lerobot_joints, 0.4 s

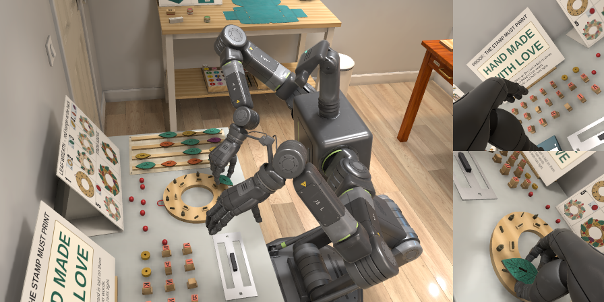R joints 136 27 -121 137 59 -51 91, 377 -18 881, 3 1 -100, 83 55 3, 20, tips 15 22 125, 15 71 126, 6 44 69, -10 41 62, -21 40 56. L joints 119 76 -63 109 89 -100 32, 425 384 1108, 2 0 -100, -100 0 -2, 96, tips 15 12 123, 21 -106 124, 4 -106 125, -13 -107 122, -28 -104 102. Torso joints 183. Base. Camera 597 1098 1898, -16 -77 -62, -98 17 3
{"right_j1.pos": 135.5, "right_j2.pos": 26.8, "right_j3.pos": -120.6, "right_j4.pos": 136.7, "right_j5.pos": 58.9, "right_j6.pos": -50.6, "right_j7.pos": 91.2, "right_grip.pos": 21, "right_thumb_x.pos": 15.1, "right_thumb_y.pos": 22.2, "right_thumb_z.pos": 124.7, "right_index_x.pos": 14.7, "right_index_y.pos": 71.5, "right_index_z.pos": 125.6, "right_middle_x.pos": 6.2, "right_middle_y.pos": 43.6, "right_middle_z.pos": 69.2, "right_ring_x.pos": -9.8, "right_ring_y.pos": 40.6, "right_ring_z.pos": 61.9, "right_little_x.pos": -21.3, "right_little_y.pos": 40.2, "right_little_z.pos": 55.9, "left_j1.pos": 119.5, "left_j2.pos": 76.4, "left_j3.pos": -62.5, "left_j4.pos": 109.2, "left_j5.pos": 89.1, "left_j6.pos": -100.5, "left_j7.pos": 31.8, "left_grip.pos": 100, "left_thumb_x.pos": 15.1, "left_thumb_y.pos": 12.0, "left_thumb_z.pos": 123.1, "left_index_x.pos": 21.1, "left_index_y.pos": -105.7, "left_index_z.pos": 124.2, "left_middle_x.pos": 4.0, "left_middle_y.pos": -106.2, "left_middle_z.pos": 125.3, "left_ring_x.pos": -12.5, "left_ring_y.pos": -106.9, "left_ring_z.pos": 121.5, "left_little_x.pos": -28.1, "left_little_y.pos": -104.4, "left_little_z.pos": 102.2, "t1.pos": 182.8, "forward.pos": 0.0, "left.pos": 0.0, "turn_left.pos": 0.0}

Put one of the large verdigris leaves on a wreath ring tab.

{"right_j1.pos": 130.8, "right_j2.pos": 25.8, "right_j3.pos": -121.5, "right_j4.pos": 136.2, "right_j5.pos": 53.5, "right_j6.pos": -48.0, "right_j7.pos": 88.7, "right_grip.pos": 6, "right_thumb_x.pos": 15.3, "right_thumb_y.pos": 27.7, "right_thumb_z.pos": 123.9, "right_index_x.pos": 15.2, "right_index_y.pos": 66.0, "right_index_z.pos": 124.8, "right_middle_x.pos": 6.1, "right_middle_y.pos": 43.6, "right_middle_z.pos": 69.8, "right_ring_x.pos": -10.0, "right_ring_y.pos": 41.1, "right_ring_z.pos": 62.7, "right_little_x.pos": -20.9, "right_little_y.pos": 40.3, "right_little_z.pos": 55.8, "left_j1.pos": 119.5, "left_j2.pos": 76.3, "left_j3.pos": -62.5, "left_j4.pos": 109.2, "left_j5.pos": 89.2, "left_j6.pos": -100.5, "left_j7.pos": 31.8, "left_grip.pos": 100, "left_thumb_x.pos": 15.1, "left_thumb_y.pos": 12.0, "left_thumb_z.pos": 123.1, "left_index_x.pos": 21.1, "left_index_y.pos": -105.7, "left_index_z.pos": 124.2, "left_middle_x.pos": 4.0, "left_middle_y.pos": -106.2, "left_middle_z.pos": 125.3, "left_ring_x.pos": -12.5, "left_ring_y.pos": -106.9, "left_ring_z.pos": 121.5, "left_little_x.pos": -28.1, "left_little_y.pos": -104.4, "left_little_z.pos": 102.2, "t1.pos": 182.8, "forward.pos": 0.0, "left.pos": -0.2, "turn_left.pos": 0.0}
